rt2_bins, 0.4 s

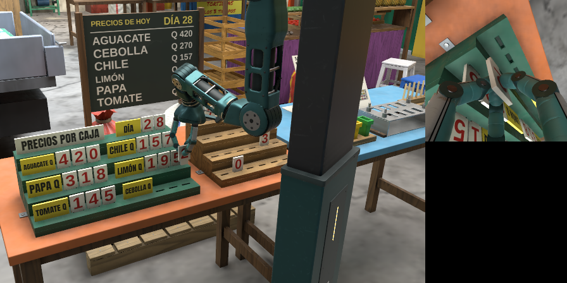R 340 -19 138, 6 24 -97, -10 97 23, 2, tips 0 -7 151, 12 7 152, -6 3 151. Base. Camera -473 965 709, 53 -75 -39, -81 -59 2

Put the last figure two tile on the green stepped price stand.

0 140 190 108 129 129 128 249 128 128 128 128 128 128 128 128 128 128 128 128
